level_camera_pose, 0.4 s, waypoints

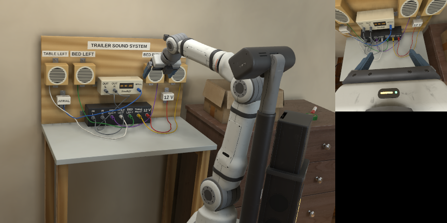R -6 391 1689, -29 71 64, 91 0 42, 104. Base. Camera 686, 3 31 95, 100 -9 0
R498598672471571564591500542104 B500500500

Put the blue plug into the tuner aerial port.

R498598672471571564591500541110
